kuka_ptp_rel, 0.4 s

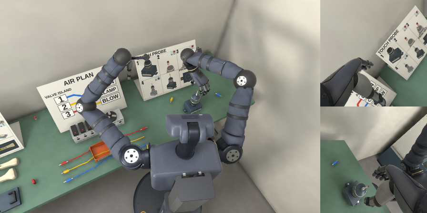R joints 140 12 -134 84 -39 112 -4, 458 -166 218, 0 0 -100, -67 -74 0, 68, tips 15 5 125, 21 88 126, 4 88 125, -12 89 122, -27 89 109. L joints 101 41 -49 99 73 -115 47, 514 222 327, 0 0 -100, -100 0 0, 96, tips 15 12 123, 21 -106 124, 4 -106 125, -13 -107 122, -28 -104 102. Torso joints 583. Base. Camera -262 183 1170, 53 -10 -84, -10 -99 5

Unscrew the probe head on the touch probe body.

R: PTP_REL {A1 -5.48, A2 2.13, A3 -0.32, A4 -0.31, A5 4.24, A6 -3.30, A7 14.49}
R: GRIP(67.8)
L: PTP_REL {A1 0.08, A2 0.06, A3 0.08, A4 0.00, A5 0.08, A6 -0.07, A7 -0.03}
